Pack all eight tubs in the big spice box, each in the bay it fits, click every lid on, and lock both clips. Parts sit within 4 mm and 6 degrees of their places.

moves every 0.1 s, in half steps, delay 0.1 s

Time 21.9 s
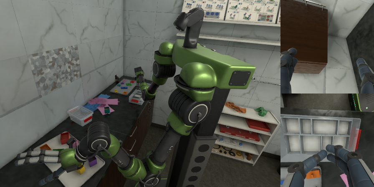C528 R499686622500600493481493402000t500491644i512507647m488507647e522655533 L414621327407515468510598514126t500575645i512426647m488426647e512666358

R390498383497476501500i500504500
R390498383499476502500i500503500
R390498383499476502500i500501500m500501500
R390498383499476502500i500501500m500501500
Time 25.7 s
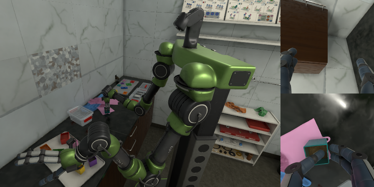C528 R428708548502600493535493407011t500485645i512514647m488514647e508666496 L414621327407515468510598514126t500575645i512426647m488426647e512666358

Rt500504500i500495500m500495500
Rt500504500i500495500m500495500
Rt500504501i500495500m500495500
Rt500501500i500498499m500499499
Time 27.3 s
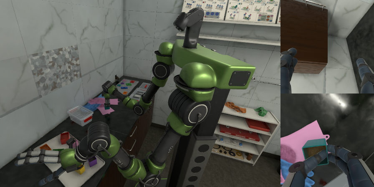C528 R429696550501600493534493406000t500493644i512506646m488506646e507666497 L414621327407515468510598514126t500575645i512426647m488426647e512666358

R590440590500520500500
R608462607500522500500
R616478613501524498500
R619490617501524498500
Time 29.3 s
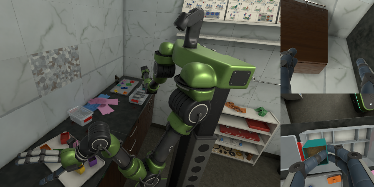C528 R520689643497600493466492406000t500493644i512506646m488506646e528646545 L414621327406514468510598514126t500575645i512426647m488426647e512666358

R511506508503502499500
hold
hold
hold
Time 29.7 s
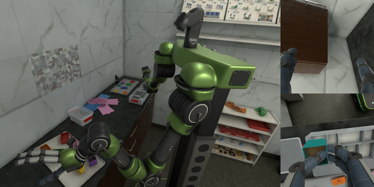C528 R522690645497600494465493407000t500493644i512506646m488506646e529644547 L414621327407515468510598514126t500575645i512426647m488426647e512666358

R503498499
R503500499
R503506499
R503516499497500501500
R504536497496500503500
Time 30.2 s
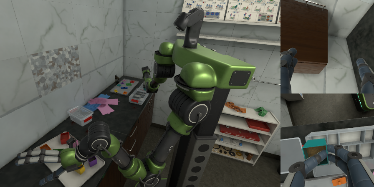C528 R522691645498600494465493407000t500493644i512506646m488506646e529644547 L414621327407514468510598514126t500575645i512426647m488426647e512666358

R503552499495500504500
R503564499
R503564499t500524485m500478487
R502554496
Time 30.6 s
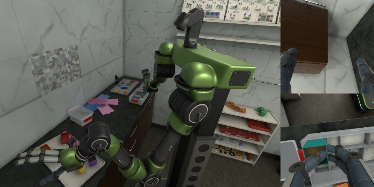C528 R522700645496599491465490407000t500493644i512506646m488506646e530643548 L414621327406514468510598514126t500575645i512426647m488426647e512666358

R502540496
R502528496
R501518498t500519490i500483492m500483492
R501510498t500507497i500494498m500494498
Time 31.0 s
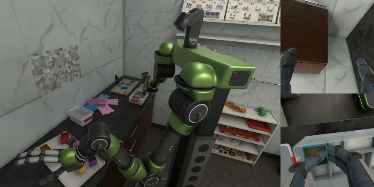C528 R522708645496599491465490407000t500493644i512506646m488505646e530643548 L414621327407515468510598514126t500575645i512426647m488426647e512666358

Rt500499500i500501500m500501500
Rt500498500i500502500m500502500
Rt500497499i500503499m500503499
Rt500496500i500504500m500504500
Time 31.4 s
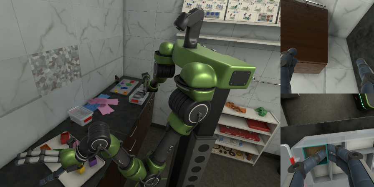C528 R522708645496600491465490407000t500490644i512508646m488508646e530643548 L414621327407514468510598514126t500575645i512426647m488426647e512666358

Rt500494500i500506500m500506500
Rt500494501
Rt500494501
Rt500494502
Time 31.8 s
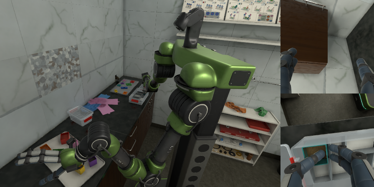C528 R522708645496600491465490407010t500486644i512513646m488513646e530643548 L414621327407515468510598514126t500575645i512426647m488426647e512666358

Rm500501500
Rt500495502
hold
Rt500496502
hold
R504496497
R504484497
R499466490500498500500
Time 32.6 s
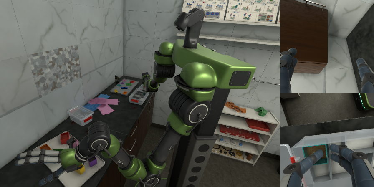C528 R522708645496600491465490407015t500482646i512514646m488514646e530643548 L414621327407515468510598514126t500575645i512426647m488426647e512666358

R490444481502494501500t500501500
R471436452501488503500t500504499
R449440418502480505500
R431456388502472505500t500503499
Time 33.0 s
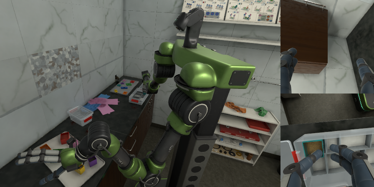C528 R521701642496600492468491406016t500481646i512514646m488514646e529647545 L414621327407514468510598514126t500575645i512426647m488426647e512666358

R420472370502468505500
R415484363499466506500
R414492360499466506500
R413498359498466508500
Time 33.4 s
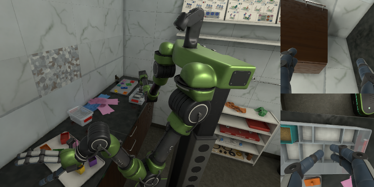C528 R508695622494600493485492401013t500484646i512514646m488514646e527659527 L414621327407515468510598514126t500575645i512426647m488426647e512666358

R413500359498466508500
R412500361498464508500
R413498359498464508500
R413498359498466508500i500501500m500501500
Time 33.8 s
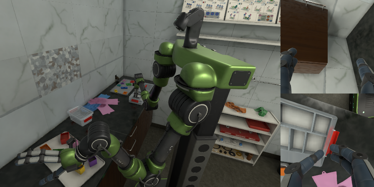C528 R492695598492599491506492401013t500484646i512514646m488514646e527667510 L414621327407515468510598514126t500575645i512426647m488426647e512666358

R413500359498466508500
R412500361498466508500
R413500362496466507500
R413500362496466507500
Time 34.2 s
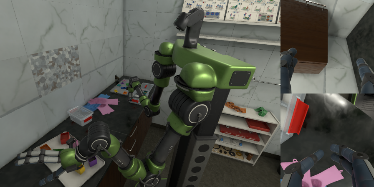C528 R477694574490599489526492404014t500484646i512515646m488515646e529671495 L414621327407515468510598514126t500575645i512426647m488426647e512666358

R412500361496466507500
R411500363495464509500
R411500363495464509500
R412500361495466509500
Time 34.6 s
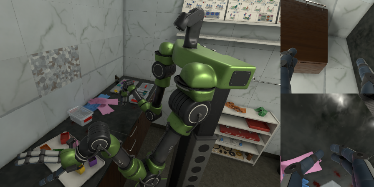C528 R462694550489598486545492411014t500484646i512515646m488515646e532672486 L414621327407515468510598514126t500575645i512426647m488426647e512666358

R412500361496466507500
R412500361494466506500
R411500363494466506500
R409500362493466508500
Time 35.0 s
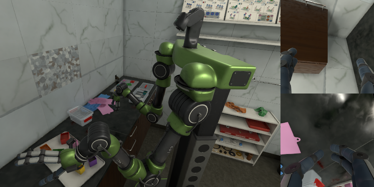C528 R447694526489598482563493423014t500484646i512515646m488515646e533672483 L414621326407515468510598514126t500575645i512426647m488426647e512666358

R409500362493466508500
R410500360492466507500
R412500361493464505500
R410500360493464505500
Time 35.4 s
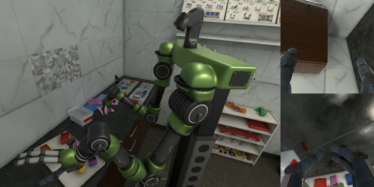C528 R432695503490597477577493437014t500484646i512515646m488515646e528672483 L414621326407515468510598514126t500575645i512426647m488426647e512666358

R410498360493466505500
R409498362493466505500
R409500362493466505500
R411504363493466505500
